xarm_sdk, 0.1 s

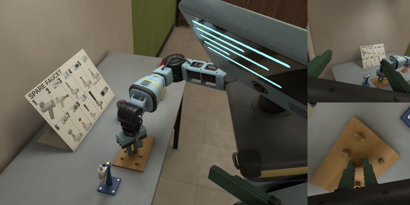R 475 -151 32, 0 0 -100, 72 70 0, 18. L 284 326 537, 80 -60 -7, -60 -79 -14, 110. Base. Camera 309 472 795, 10 -78 -62, -99 -14 1
right.set_servo_cartesian([474.5, -151.0, 31.8, 179.9, 0.2, 134.3])
right.set_gripper_position(137)
left.set_servo_cartesian([284.1, 326.3, 537.5, -115.9, -80.8, -101.1])
left.set_gripper_position(850)
base.move(0.0, 0.0, 0.0)

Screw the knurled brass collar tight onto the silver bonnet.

right.set_servo_cartesian([477.7, -142.7, 57.1, 179.9, 0.2, 139.0])
right.set_gripper_position(86)
left.set_servo_cartesian([284.0, 326.3, 537.5, -116.0, -80.8, -101.1])
base.move(0.0, -0.1, 0.0)
